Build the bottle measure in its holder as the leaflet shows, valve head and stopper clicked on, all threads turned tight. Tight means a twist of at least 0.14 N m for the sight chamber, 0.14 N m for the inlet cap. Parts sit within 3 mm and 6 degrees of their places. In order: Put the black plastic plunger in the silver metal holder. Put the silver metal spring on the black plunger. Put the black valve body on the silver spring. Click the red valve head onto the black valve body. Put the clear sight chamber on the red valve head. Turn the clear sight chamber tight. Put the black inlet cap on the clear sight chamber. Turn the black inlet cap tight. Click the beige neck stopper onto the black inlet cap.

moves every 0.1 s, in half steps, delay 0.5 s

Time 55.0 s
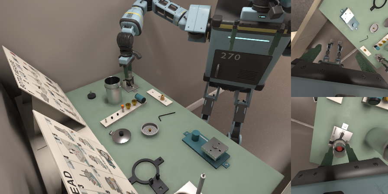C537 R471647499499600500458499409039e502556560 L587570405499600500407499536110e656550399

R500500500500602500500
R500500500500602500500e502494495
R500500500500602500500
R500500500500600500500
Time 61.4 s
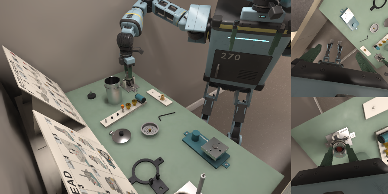C537 R471647499500600499545500411039e502559561 L587570405499600500407499536110e656550399

R500500500500606500500
R500500500502608499500
R500500500502606499500
R500500500500608500500
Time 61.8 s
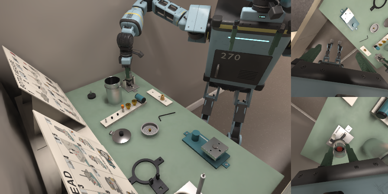C537 R471647499499600499485499401039e502558560 L587570405499600500407499536110e656550399

R500500500500608500500
R500500500500606500500e500492496
R500500500500608500500
R500500500500608500500
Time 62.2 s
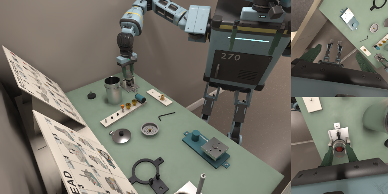C537 R471647499499600500418499443039e502555559 L587570405499600500407499536110e656550399

R500500500500606500500
R500500500500606500500
R501500502500608500500
R501500502500608500500
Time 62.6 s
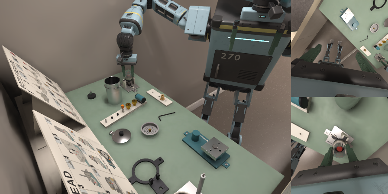C537 R471647499499600500402500520039e502553557 L587570405499600500407499536110e656550399

R500500500500606500500
R500500500500606500500
R500500500500608500500
R500500500500606500500
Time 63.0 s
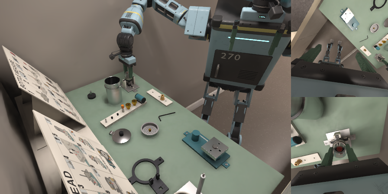C537 R471647499499600500447500585039e503550555 L587570405499600500407499536110e656550399

R498500501500606500500
R498500501500606500500
R499500503501608502500
R501500502501602502500
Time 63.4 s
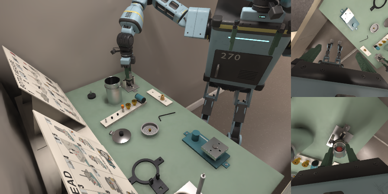C537 R471648499500600499526501597039e503546552 L587570405499600500407499536110e656550399

R501500502500584500500
R500500500500560500500
R498500501500532500500
hold
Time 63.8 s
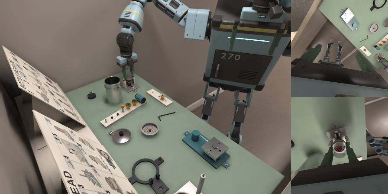C537 R471648499500600499588501548039e503542547 L587570405499600500407499536110e656550399

hold
R500500500500496500513
R500500500500488500500
R500500500501462502500
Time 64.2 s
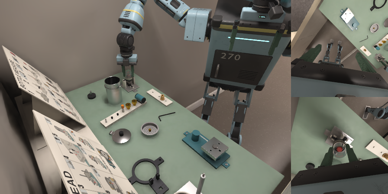C537 R471648499500600499599500486039e504537541 L587570405499600500407499536110e656550399

R500500500501434502500
R500500500500412500500
R500500500500398500500
R500500500500392500500
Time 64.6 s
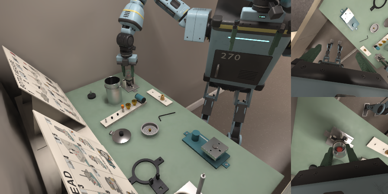C537 R471648499500600499599500483047e504537541 L587570405499600500407499536110e656550399

R500500500502392499500
R500500500502394499500
R500500500500394500500
R500500500500392500500
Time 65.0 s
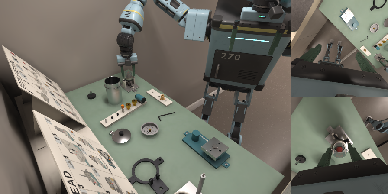C537 R471648499499600499596501528052e504540546 L587570405499600500407499536110e656550399

R500500500500394500500
R502502499500394500500
R500502500500392500500
R500500500500392500500
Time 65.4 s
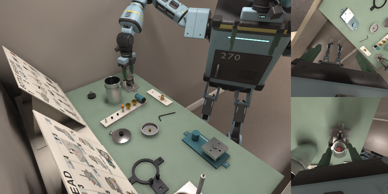C537 R471648499500600500545500589052e503546551 L587570405499600500407499536110e656550399

R499498498500394500500
R500500500502392499500
R500500500500392500500
R500500500500392500500
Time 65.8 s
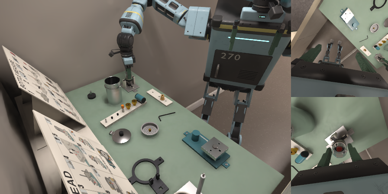C537 R471648499499600499466500594052e503550555 L587570405499600500407499536110e656550399

R500500500500392500500
R500500500500392500500
R500500500500392500500
R500500500500392500500
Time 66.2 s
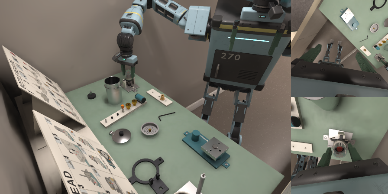C537 R471648499499600500408500539052e502553557 L587570405499600500407499536110e656550399

R500500500500394500500
R500500500500392500500
R500500500500392500500
R500500500500394500500e499514507
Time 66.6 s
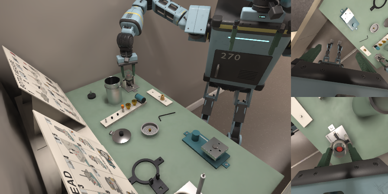C537 R471648499499600499409499460052e502555559 L587570405499600500407499536110e656550399

R500500500500396500500
R500500500500416500500
R500500500500440500500
R499500498500468500500
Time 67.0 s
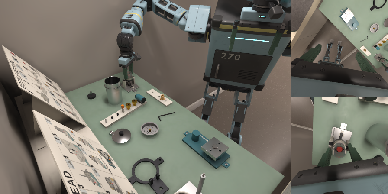C537 R471648499500600499468499405052e502557560 L587570405499600500407499536110e656550399

hold
R500500500
hold
R500500500500500500478
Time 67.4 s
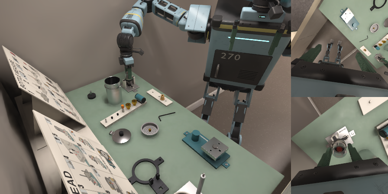C537 R471648499500600500540500408052e502559561 L587570405499600500407499536110e656550399

R500500500500504500500
R500500500500512500500
R500500500500536500500
R500500500500564500500
R500500500500588500500
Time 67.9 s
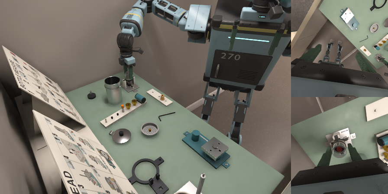C537 R471648499499600500553500415052e502559561 L587570405499600500407499536110e656550399

R500500500500600500500
R500500500500604500500e501496497
R500500500500604500500
R500500500500606500500
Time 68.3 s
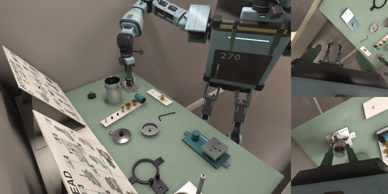C537 R471648499500600500541500409039e502559561 L587570405499600500407499536110e656550399

R500500500500606500500
R500500500500604500500
R500500500500604500500
R500500500502606499500
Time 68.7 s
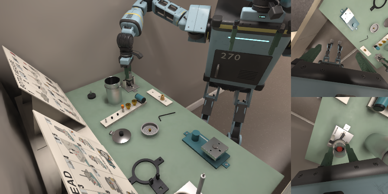C537 R471648499500600499471499404039e502558560 L587570405499600500407499536110e656550399

R500500500502604499500
R500500500500606500500e500494496
R500502500500606500500
R500502500500604500500
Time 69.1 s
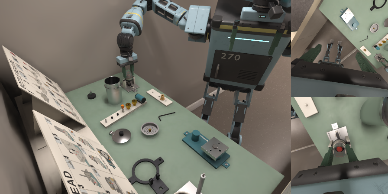C537 R471648499499600499411499454039e503555559 L587570405499600500407499536110e656550399

R500500500500606500500
R500500500500606500500
R500500500500606500500
R500500500500606500500
